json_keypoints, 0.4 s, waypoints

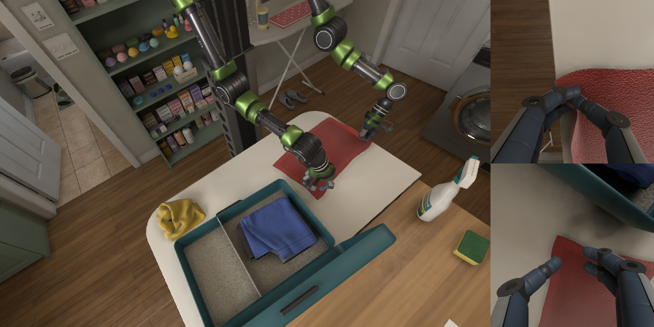R 608 -127 72, -9 0 -100, -88 -46 8, 28, tips 0 -23 145, 12 22 147, -12 22 146. L 569 250 26, 0 0 -100, -15 -99 0, 0, tips 0 5 144, 12 2 144, -12 -3 146. Base. Camera 872 -543 895, -53 27 -81, 60 79 -13
{"right": {"points": [618.1, -127.2, 191.2, 628.9, -116.0, 69.7, 586.2, -138.3, 73.5], "thumb": [0.0, -23.2, 145.4], "index": [11.5, 22.4, 146.6], "middle": [-11.5, 22.1, 146.5]}, "left": {"points": [568.8, 249.6, 146.2, 567.3, 240.1, 26.1, 570.2, 259.9, 26.2], "thumb": [0.0, 4.6, 144.2], "index": [11.5, 2.2, 143.7], "middle": [-11.5, -2.7, 146.1]}, "base": [0.0, 0.0, 0.000]}

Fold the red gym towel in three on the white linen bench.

{"right": {"points": [573.7, -69.3, 208.8, 585.0, -53.8, 87.9, 549.6, -86.2, 90.0], "thumb": [0.0, -23.1, 145.4], "index": [11.5, 22.1, 146.5], "middle": [-11.5, 22.1, 146.4]}, "left": {"points": [569.1, 249.7, 146.1, 567.5, 240.1, 26.1, 570.5, 260.1, 26.1], "thumb": [0.0, -25.6, 122.9], "index": [11.5, 20.0, 132.5], "middle": [-11.5, 22.8, 130.7]}, "base": [0.0, 0.2, 0.000]}
